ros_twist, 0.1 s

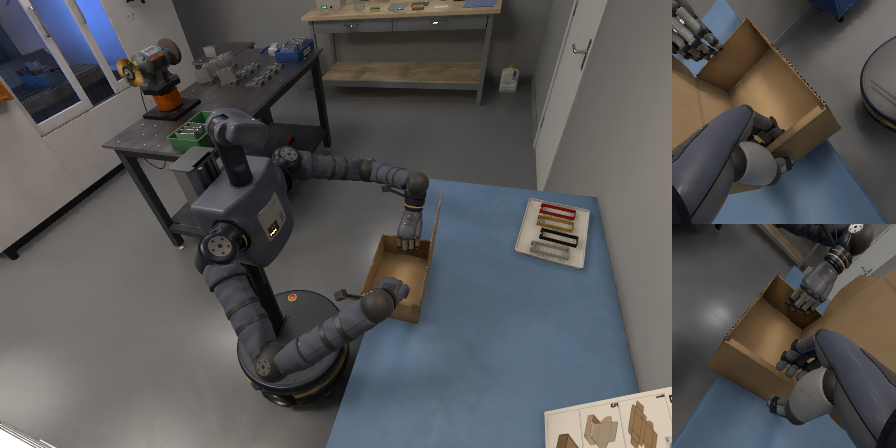R 532 -143 917, 2 14 -99, 0 99 14, 31, tips 15 24 124, 22 70 125, 4 69 124, -12 70 122, -28 73 109. L 523 142 870, 2 15 -99, 8 99 15, 4, tips 15 -45 123, 21 -64 124, 4 -64 123, -13 -62 121, -27 -65 109. Base. Camera 691 -714 1783, -33 66 -67, 93 34 -12

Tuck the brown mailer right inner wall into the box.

right_twist: {linear: {x: 0.000, y: -0.001, z: 0.021}, angular: {x: 0.00, y: 0.00, z: 0.00}}
right_gripper: {position: 0.036}
right_thumb: {thumb_x: 0.000, thumb_y: 0.000, thumb_z: 0.000}
right_index: {index_x: 0.000, index_y: 0.000, index_z: 0.000}
right_middle: {middle_x: 0.000, middle_y: 0.000, middle_z: 0.000}
right_ring: {ring_x: 0.000, ring_y: 0.000, ring_z: 0.000}
right_little: {little_x: 0.000, little_y: 0.000, little_z: 0.000}
left_twist: {linear: {x: 0.000, y: 0.000, z: 0.000}, angular: {x: 0.00, y: 0.00, z: 0.00}}
left_gripper: {position: 0.004}
left_thumb: {thumb_x: -0.005, thumb_y: 0.077, thumb_z: 0.031}
left_index: {index_x: 0.002, index_y: -0.051, index_z: 0.010}
left_middle: {middle_x: 0.000, middle_y: -0.020, middle_z: 0.005}
left_ring: {ring_x: 0.000, ring_y: -0.020, ring_z: 0.005}
left_little: {little_x: 0.001, little_y: -0.010, little_z: 0.000}
cmd_vel: {linear: {x: 0.000, y: 0.000}, angular: {z: 0.00}}
